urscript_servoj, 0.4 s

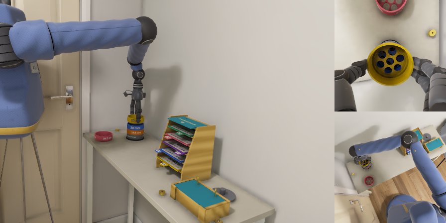R joints 103 -16 -110 78 -69 17 96, 663 360 135, -1 0 -100, 1 100 0, 97, tips 0 -62 177, 15 58 178, -15 57 178. Torso joints 697. Base. Camera 330 -1269 541, 30 93 -21, 95 -30 7
servoj([1.7923, -0.2811, -1.9209, 1.3658, -1.2098, 0.2933, 1.6698])
rq_move(93)
set_thumb([0.000, -0.062, 0.177])
set_index([0.015, 0.058, 0.178])
set_middle([-0.015, 0.057, 0.178])
set_torso([0.697])
set_base([0.000, 0.000, 0.0000])

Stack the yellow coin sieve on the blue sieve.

servoj([1.7731, -0.2840, -1.9316, 1.3602, -1.2020, 0.2768, 1.6678])
rq_move(117)
set_thumb([0.000, -0.045, 0.177])
set_index([0.015, 0.045, 0.178])
set_middle([-0.015, 0.045, 0.178])
set_base([0.000, 0.000, -0.0002])
